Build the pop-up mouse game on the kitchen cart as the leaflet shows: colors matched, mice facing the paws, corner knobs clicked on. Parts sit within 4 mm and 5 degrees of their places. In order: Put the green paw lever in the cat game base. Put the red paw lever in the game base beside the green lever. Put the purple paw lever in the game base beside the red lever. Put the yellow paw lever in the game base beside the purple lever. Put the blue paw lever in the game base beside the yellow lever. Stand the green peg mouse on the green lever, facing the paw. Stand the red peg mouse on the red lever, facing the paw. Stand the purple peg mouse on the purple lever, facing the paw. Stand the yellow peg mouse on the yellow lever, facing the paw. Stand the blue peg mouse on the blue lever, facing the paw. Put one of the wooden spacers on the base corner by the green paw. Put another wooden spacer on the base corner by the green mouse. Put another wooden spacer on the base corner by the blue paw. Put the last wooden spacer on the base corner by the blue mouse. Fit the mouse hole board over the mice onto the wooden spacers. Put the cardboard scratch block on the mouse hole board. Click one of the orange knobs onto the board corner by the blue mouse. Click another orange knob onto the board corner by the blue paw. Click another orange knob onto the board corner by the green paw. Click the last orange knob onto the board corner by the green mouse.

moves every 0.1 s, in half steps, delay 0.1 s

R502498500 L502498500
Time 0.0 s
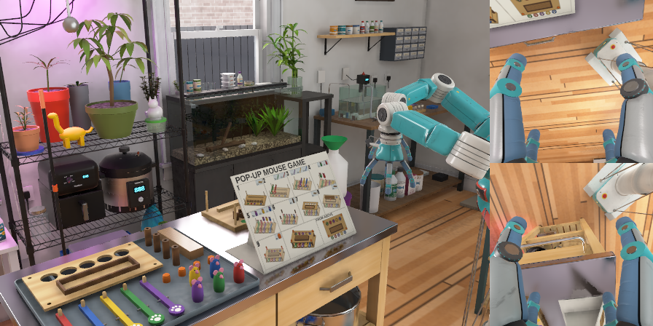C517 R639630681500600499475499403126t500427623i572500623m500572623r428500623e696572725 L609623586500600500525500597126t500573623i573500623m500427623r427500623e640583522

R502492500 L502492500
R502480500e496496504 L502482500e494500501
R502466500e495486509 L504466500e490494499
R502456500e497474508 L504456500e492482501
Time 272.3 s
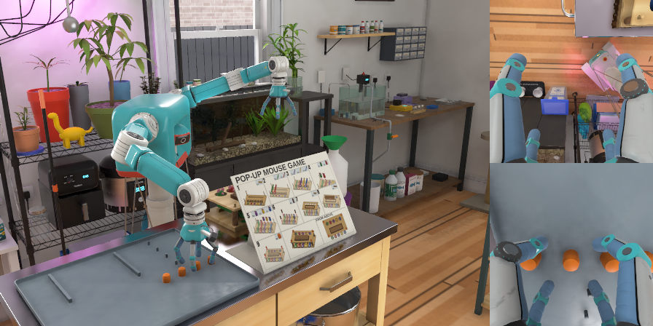C517 R464671557500600500400500505069t500457623i540500623m500539623r460500623e410597601 L536601760500600500491500400126t500573623i573500623m500427623r427500623e489570812

R497508500t500505500i495500500m500495500r505500500
R499508499t500505500i495500500m500495500r505500500
R500506500t500505500i495500500m500495500r505500500
Rt500505500i495500500m500495500r505500500
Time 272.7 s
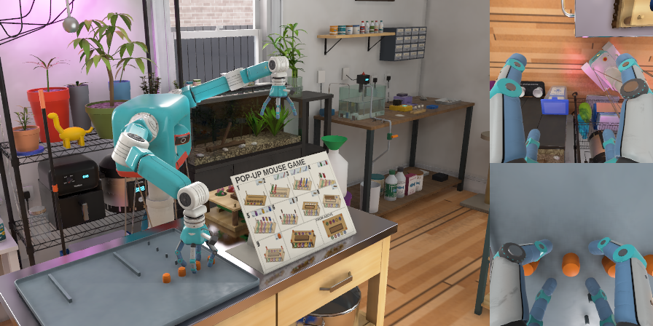C517 R464673557500600500400500505057t500463623i535500623m500534623r465500623e411598601 L536601760500600500491500400126t500573623i573500623m500427623r427500623e489570812

R497498500t500505500i495500500m500495500r505500500
Rt500505500i495500500m500495500r505500500
Rt500504500i495500500m500495500r505500500
Rt500504500i495500500m500495500r505500500
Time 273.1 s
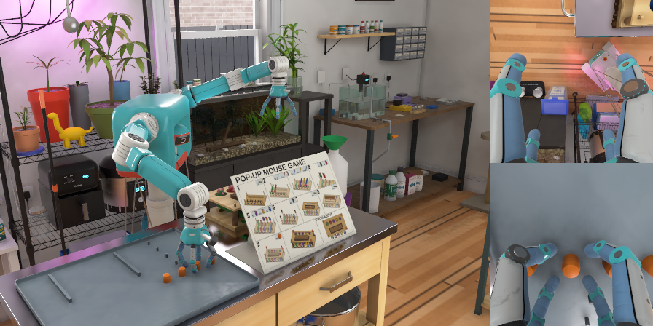C517 R464673557500600500400500505046t500469623i529500623m500528623r471500623e411598601 L536601760500600500491500400126t500573623i573500623m500427623r427500623e489570812

Rt500504500i495500500m500495500r505500500
Rt500504500i495500500m500495500r505500500
Rt500504500i495500500m500495500r505500500
Rt500504500i495500500m500495500r505500500
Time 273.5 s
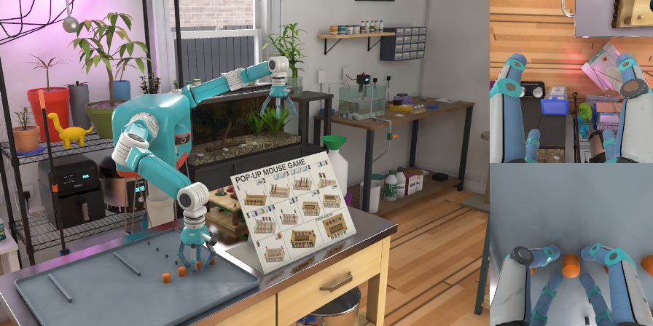C517 R464673557500600500400500505036t500474623i524500623m500523623r476500623e411598601 L536601760500600500491500400126t500573623i573500623m500427623r427500623e489570812

Rt500504500i495500500m500495500r505500500
Rt500504500i495500500m500495500r505500500
Rt500504500i495500500m500495500r505500500
Rt500504500i495500500m500495500r505500500
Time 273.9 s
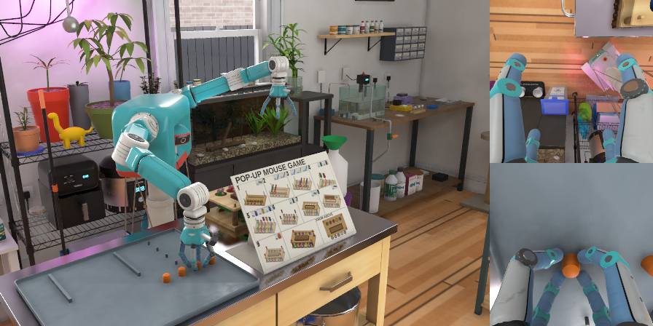C517 R464673557500600500400500505025t500479623i518500623m500517623r482500623e411598601 L536601760500600500491500400126t500573623i573500623m500427623r427500623e489570812

Rt500504500i495500500m500495500r505500500
Rt500504500i494500500m500495500r506500500
Rt500505500i499500499m500497500r501500499
Rt500509496i485500492m500486493r515500492
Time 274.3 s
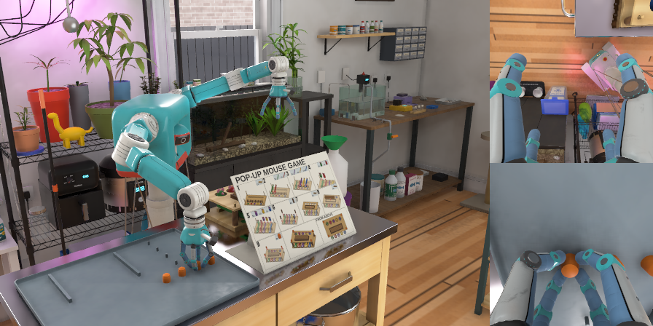C517 R464673557500600500400500505019t500482624i516500624m500514624r484500624e411598601 L536601760500600500491500400126t500573623i573500623m500427623r427500623e489570812

Rt500518489i472500481m500473481r528500481
R499496501t500524483i464500471m500465470r536500471
R499490501m500467473
R499482501i466500473m500469474r534500473
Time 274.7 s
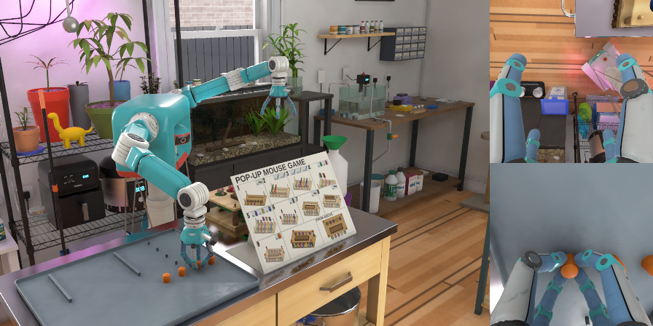C517 R464672557500600500400500505015t500483622i514500623m500511622r487500622e410598601 L536601760500600500491500400126t500573623i573500623m500427623r427500623e489570812

R496464507m500470475r533500474
R490448520
R476444545500498500500
R463452572500494500500
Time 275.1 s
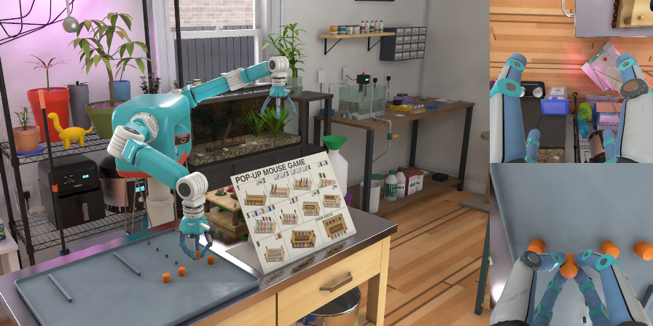C517 R462663562500600500400500504015t500482622i513500622m500510622r487500622e404588601 L536601760500600500491500400126t500573623i573500623m500427623r427500623e489570812

R457466588500490500500
R455478593503488500500
R458484596503486500500e461432529
R466484596501486499500i467499474m500471477
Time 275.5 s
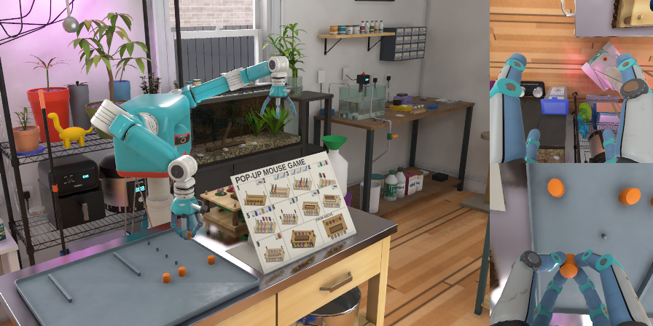C517 R452658582500600500400500495014t500482622i513500622m500510621r487500622e394570607 L536601760500600500491500400126t500573623i573500623m500427623r427500623e489570811

R486476594501484499500
R507468594501482501500
R528462592501482501500
R541460584501482501500i467499474r533499475
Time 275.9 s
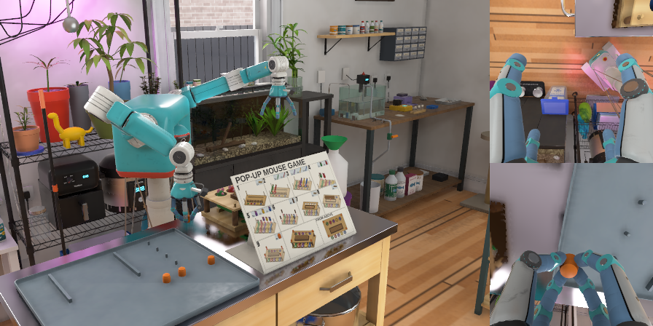C517 R452653600500600499401500484015t500482622i513500622m500510622r487500622e391564611 L536601760500600500491500400126t500573623i573500623m500427623r427500623e489570811

R548462582501482501500t500525483i467499473r533499474
R550464582501480499500i467499473r533499474
R552470583501480499500i467498474r533498474
R553480585500480500500i467498474r533498474
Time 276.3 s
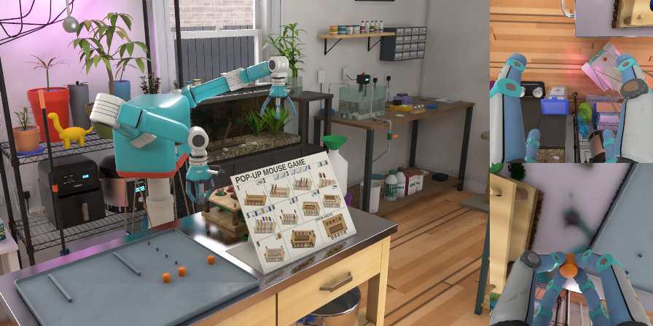C517 R464645621500600500405500468014t500483622i513500622m500510622r487500622e397571606 L536601760500600500491500400126t500573623i573500623m500427623r427500623e489570811

R555488586500482500500i467498474r533498474
R554492587501482499500i467498474r533498474
R555496589501480499500i467498474r533498474e597582495
R554496587500480500500i467498474r533498474
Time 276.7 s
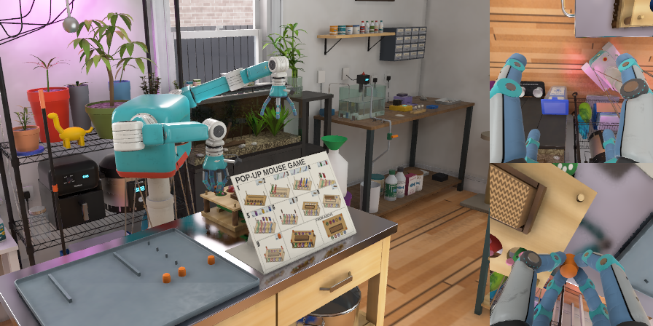C517 R477643640500600500411500454014t500482622i513500622m500510622r487500622e415591602 L536601760500600500491500400126t500573623i573500623m500427623r427500623e489570812

R554498587500482500500i467498474r533498474
R554500587501484499500i467498474r533498474
R554498587501484499500i467498474m500471478r533498474
R552496589500484500500i467497474r533497474
